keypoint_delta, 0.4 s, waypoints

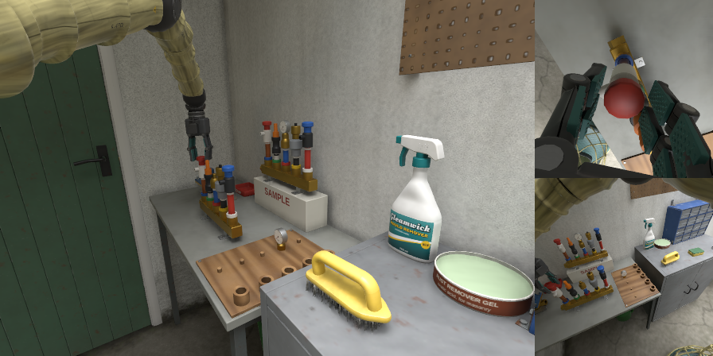R -272 207 1067, 0 100 -1, 99 0 -15, 47. Camera 449, -1 28 96, 100 4 0

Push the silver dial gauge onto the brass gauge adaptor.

R530448467501500499501500505
